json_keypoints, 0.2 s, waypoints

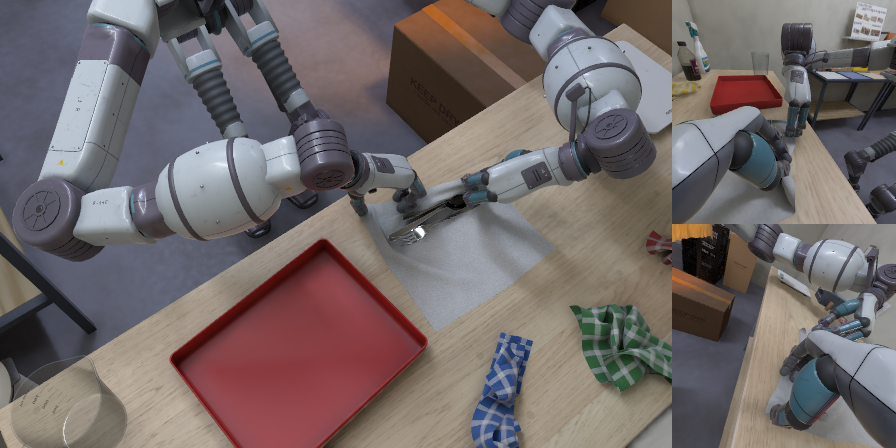R 647 -65 870, 0 0 -100, 31 95 0, 51, tips 21 22 153, 30 94 154, 6 93 154. L 726 86 914, -58 -1 -81, -2 100 0, 0, tips 22 -55 149, 29 -67 153, 6 -67 153. Base. Camera 1069 -467 1790, -41 29 -87, 58 82 0
{"right": {"points": [647.7, -64.5, 990.2, 636.1, -98.7, 870.3, 658.3, -30.9, 870.1], "thumb": [21.1, 21.8, 153.4], "index": [30.3, 93.9, 154.4], "middle": [5.9, 93.0, 154.2]}, "left": {"points": [796.4, 87.3, 1011.5, 726.2, 96.4, 914.1, 726.5, 76.4, 914.0], "thumb": [21.7, -55.5, 149.1], "index": [29.2, -67.1, 152.9], "middle": [6.1, -66.6, 152.6]}, "base": [0.0, 0.0, 0.000]}

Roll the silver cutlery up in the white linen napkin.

{"right": {"points": [649.4, -62.2, 986.2, 638.2, -93.4, 866.6, 657.8, -33.5, 865.8], "thumb": [21.1, 26.7, 153.4], "index": [30.3, 90.0, 154.4], "middle": [5.9, 88.7, 154.2]}, "left": {"points": [797.3, 87.3, 1011.0, 727.0, 96.4, 913.6, 727.3, 76.4, 913.6], "thumb": [25.0, -75.9, 139.5], "index": [28.9, -49.6, 145.0], "middle": [6.5, -60.5, 149.6]}}
